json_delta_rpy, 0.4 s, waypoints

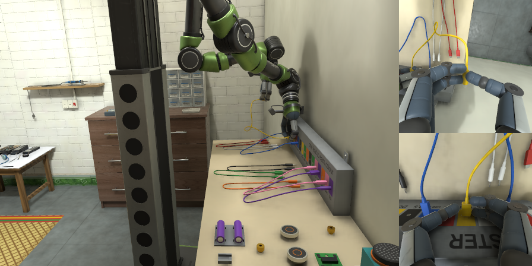R 417 133 855, -2 1 -100, -22 98 1, 18, tips 0 -19 129, 12 15 129, -12 17 130. L 313 323 976, -13 -10 -99, -18 98 -7, 0, tips 0 9 125, 12 -7 129, -12 -9 130. Base. Camera 321 -1067 1225, -21 94 -27, 98 20 -5

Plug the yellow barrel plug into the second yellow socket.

{"right": {"position": {"x": -3.1, "y": 2.2, "z": 8.6}, "rotation": {"roll": 0.4, "pitch": -0.2, "yaw": -0.4}, "grip": 0.15, "thumb": {"thumb_x": 0.0, "thumb_y": 0.6, "thumb_z": 0.2}, "index": {"index_x": 0.0, "index_y": 3.3, "index_z": 1.4}, "middle": {"middle_x": 0.0, "middle_y": 0.3, "middle_z": 1.0}}, "left": {"position": {"x": 2.4, "y": 1.0, "z": -1.1}, "rotation": {"roll": 0.0, "pitch": 0.1, "yaw": 0.0}, "thumb": {"thumb_x": 0.0, "thumb_y": -16.9, "thumb_z": -12.3}, "index": {"index_x": 0.0, "index_y": 15.3, "index_z": -10.3}, "middle": {"middle_x": 0.0, "middle_y": 17.9, "middle_z": -11.8}}}
